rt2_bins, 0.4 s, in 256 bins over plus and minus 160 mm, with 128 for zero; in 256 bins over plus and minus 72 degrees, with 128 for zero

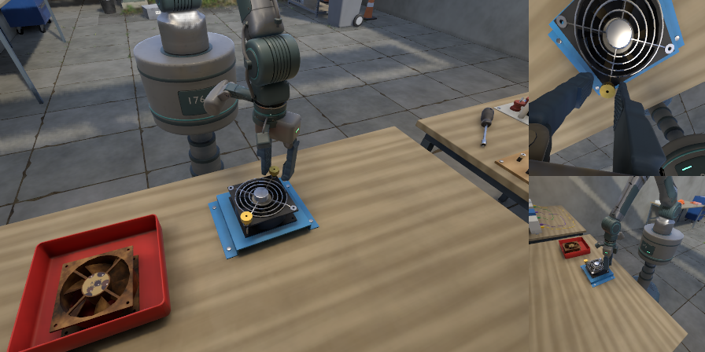R 595 54 81, -1 0 -100, -78 -63 0, 38. Camera 1027 -149 503, -67 30 -68, 40 92 1

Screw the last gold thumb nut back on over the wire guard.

0 133 126 128 129 128 183 148
